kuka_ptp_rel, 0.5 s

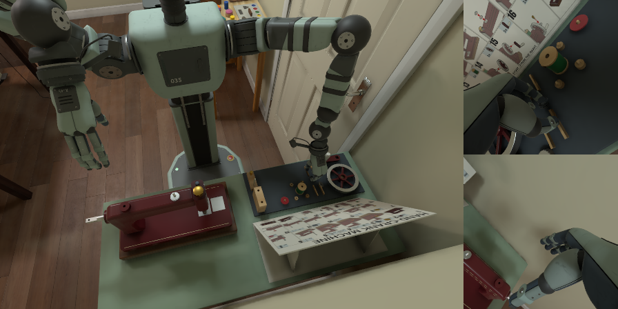R joints 161 38 65 111 78 -24 -21, 437 -184 478, 0 0 -100, 100 0 0, 81, tips 13 -10 103, 18 89 104, 3 90 105, -11 90 102. L joints 123 43 -11 111 -7 18 -42, 409 388 29, -17 -1 -99, -98 -6 17, 14, tips 13 -21 104, 13 -58 105, 5 -37 62, -8 -34 55. Torso joints 782. Base. Camera 750 -7 849, -52 13 -85, 24 97 0

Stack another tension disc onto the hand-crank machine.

L: PTP_REL {A1 0.42, A2 -0.24, A3 -0.16, A4 4.52, A5 -0.06, A6 4.17, A7 -0.28}
L: GRIP(14.1)
